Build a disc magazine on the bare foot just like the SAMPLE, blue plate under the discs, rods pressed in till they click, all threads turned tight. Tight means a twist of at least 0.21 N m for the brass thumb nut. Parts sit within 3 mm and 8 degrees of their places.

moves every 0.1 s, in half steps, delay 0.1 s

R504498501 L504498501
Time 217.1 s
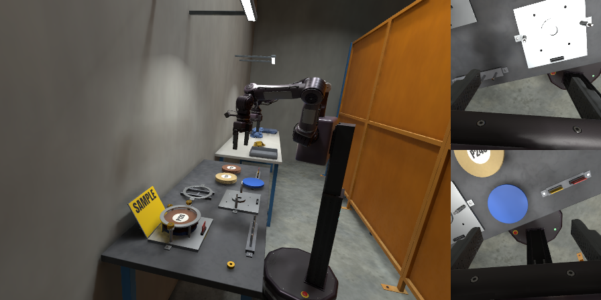C514 R552561632500600500551500586110e636476648 L522562525500600500551500586110e593487499

R504494501 L504494501
R504482501e494486499 L504482501e496482501
R504466501e494468499 L504466501e496466501
R504454501e496460497 L504452501e495458503
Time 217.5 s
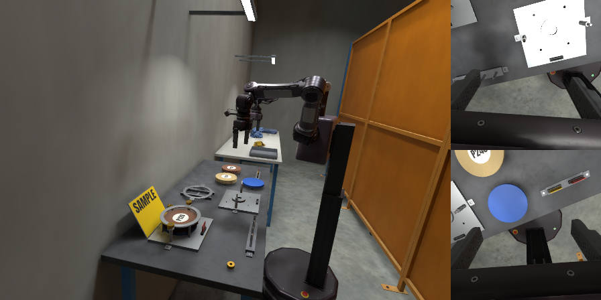C514 R552558632500600500551500586110e636474647 L522559525500600500551500586110e594486499

R504450501e499460496 L504448501e497456505
R504452501e496462497 L504452501e497456505
R504458501e494462499 L504458501e496460501
R502460500e494462499 L502458500e494460501
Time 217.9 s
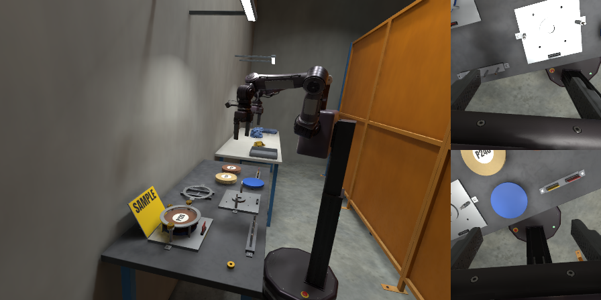C514 R552547632500600500551500586110e636465647 L522548526500600500551500586110e594476500

R502460500e494462499 L502458500e496460501
R504460501e494462499 L504460501e496460501
R504468501e494462501 L504468501e495464497
R504482501e491474502 L504480501e493476496
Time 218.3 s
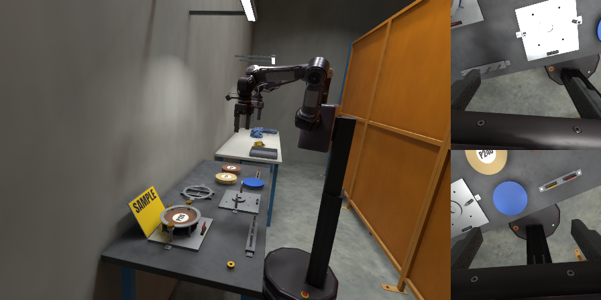C514 R552539632500600500551500586110e636456647 L522539525500600500551500586110e594467499

hold
hold
hold
hold
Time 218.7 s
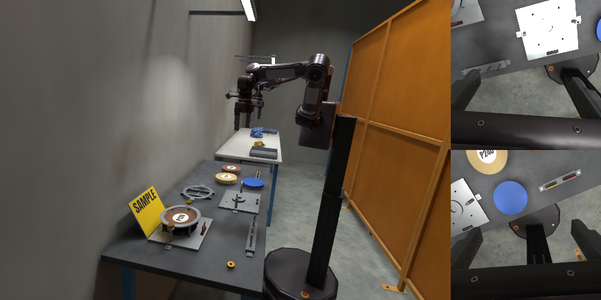C514 R552538632500600500551500586110e635453648 L522538525500600500551500586110e593464499

L506498501
B501503505
B503512517
B505524533
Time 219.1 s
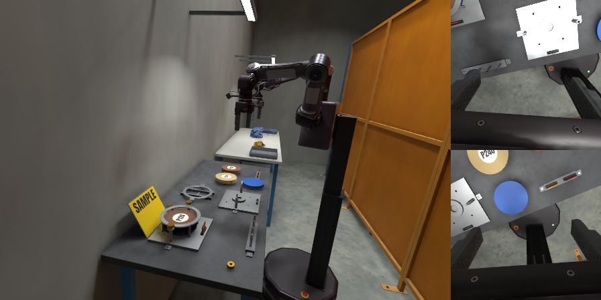C514 R551537631500600500550500586110e635453647 L523538524500600500550500586110e594464498

B507534548
B508541557
B508545562
B508544561
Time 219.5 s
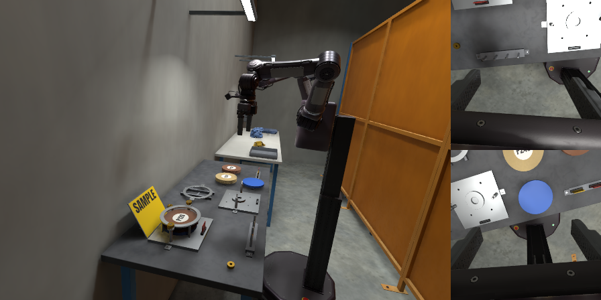C514 R534538602500600500537500593110e617453633 L522539492500600500537500593110e596464480

B507539555
B506531545
R511496517 B504521530
B502509514
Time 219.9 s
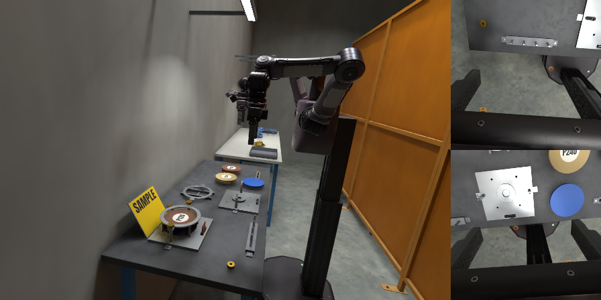C514 R523537569500600501521499598110e599452614 L528539459500600501521499598110e604464458

hold
hold
hold
hold
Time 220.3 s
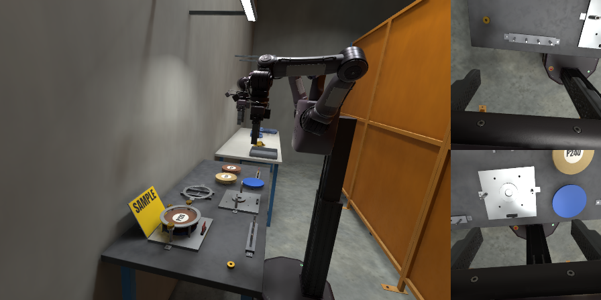C514 R523537570500600500520500598110e596452611 L529538459500600500520500598110e605464456

hold
hold
hold
hold
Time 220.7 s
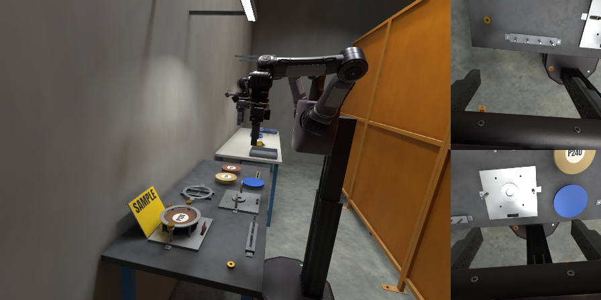C514 R522538567500600501520499598110e596453610 L529539457500600500520499598110e605464456

hold
hold
E486501
E459504
